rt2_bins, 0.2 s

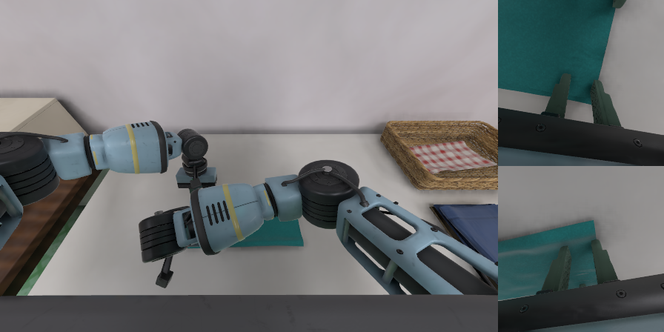R 368 156 21, 33 -1 -94, -2 100 -1, 28. L 480 158 19, -32 1 -95, -2 100 2, 28. Base. Head 0 50. Camera 192 0 544, 64 0 -77, 0 -100 0

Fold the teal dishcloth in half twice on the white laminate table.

0 128 128 125 128 128 128 189 128 128 125 128 128 128 194 128 128 128 128 128
